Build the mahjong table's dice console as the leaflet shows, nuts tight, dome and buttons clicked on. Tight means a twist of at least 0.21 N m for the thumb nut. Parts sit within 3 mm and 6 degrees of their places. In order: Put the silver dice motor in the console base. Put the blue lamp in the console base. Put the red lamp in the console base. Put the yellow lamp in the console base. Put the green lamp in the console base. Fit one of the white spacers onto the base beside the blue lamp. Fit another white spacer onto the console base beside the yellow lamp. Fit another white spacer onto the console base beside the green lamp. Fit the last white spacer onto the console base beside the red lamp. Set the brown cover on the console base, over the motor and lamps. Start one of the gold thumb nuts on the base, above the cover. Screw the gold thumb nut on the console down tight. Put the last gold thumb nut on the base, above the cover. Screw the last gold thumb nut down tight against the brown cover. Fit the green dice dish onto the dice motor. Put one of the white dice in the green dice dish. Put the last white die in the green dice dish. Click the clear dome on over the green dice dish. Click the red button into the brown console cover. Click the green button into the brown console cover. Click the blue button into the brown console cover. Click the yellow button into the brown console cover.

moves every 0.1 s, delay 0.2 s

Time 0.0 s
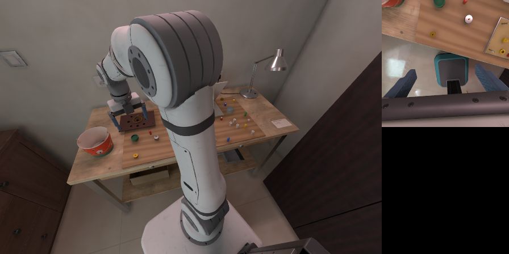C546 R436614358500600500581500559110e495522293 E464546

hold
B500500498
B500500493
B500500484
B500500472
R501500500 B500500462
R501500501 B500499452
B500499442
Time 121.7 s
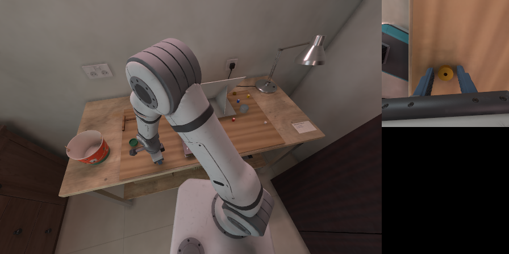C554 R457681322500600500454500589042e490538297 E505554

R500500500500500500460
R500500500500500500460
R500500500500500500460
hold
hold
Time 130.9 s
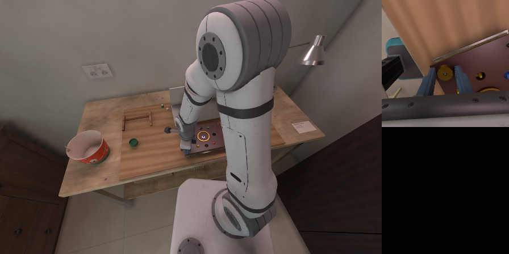C554 R496670331500600500498500600035e517526297 E505554

R500500500500441500500
R500500500500441500500
R500500500500441500500
R500500500500441500500
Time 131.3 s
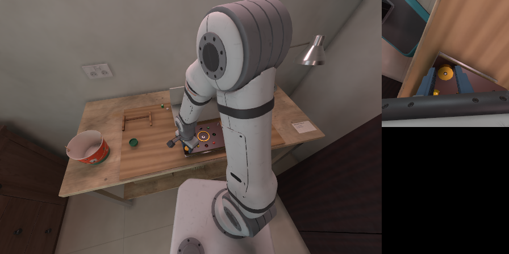C554 R496670331500600500421500561035e517526297 E505554

R500500500500445500500
R500500500500466500500
R500500500500488500500
hold
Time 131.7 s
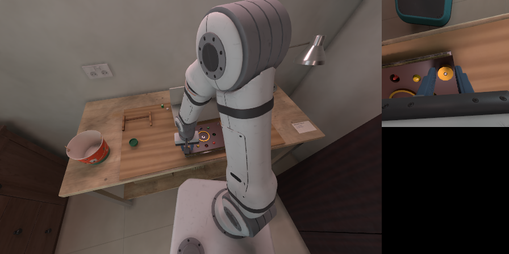C554 R496670331500600500402500479035e517526297 E505554

hold
R500499500500500500465
hold
hold
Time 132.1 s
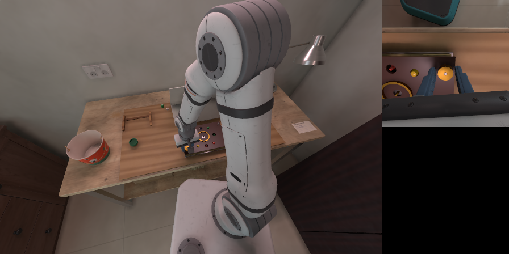C554 R496670331500600500405500469035e517526297 E505554

hold
hold
hold
R501500500500505500500
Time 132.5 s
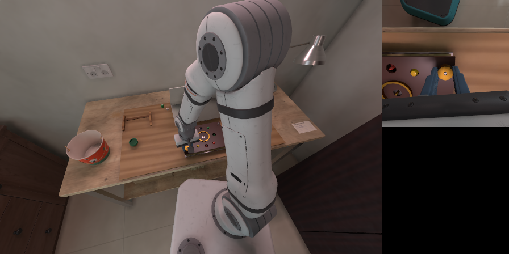C554 R496669331500600500405500469025e517526297 E505554

R501500500500525500500
R501500500500547500500
R500500499500557500500
R500500499500559500500
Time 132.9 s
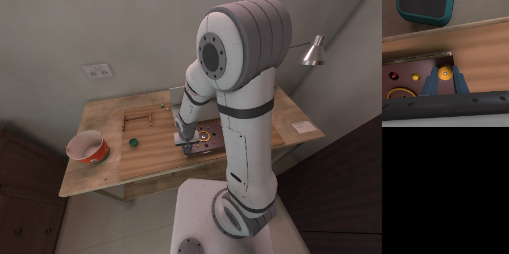C554 R496669331500600500400500494025e517526297 E505554

R500500500500559500500
R500500500500559500500
R500500500500559500500
R500500500500559500500
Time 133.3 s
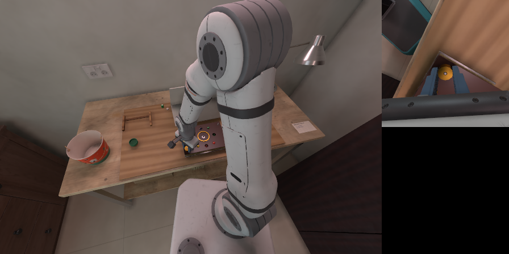C554 R496669331500600500432500573025e517526297 E505554

R500501500500559500500
R499501500500559500500
R499501500500559500500
R499501501500559500500
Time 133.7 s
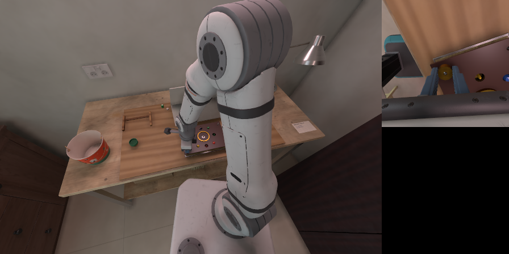C554 R496670331500600500514500599025e517526297 E505554

R500501501500559500500
R500501501500559500500
R500501501500560500500
R500501501500560500500
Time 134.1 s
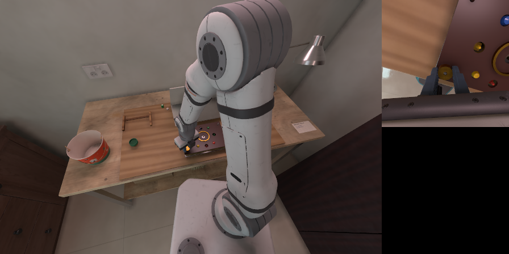C554 R496670331500600500586500551025e517526297 E505554

R500501501500559500500
R500501501500559500500
R500501501500559500500
R501501501500559500500
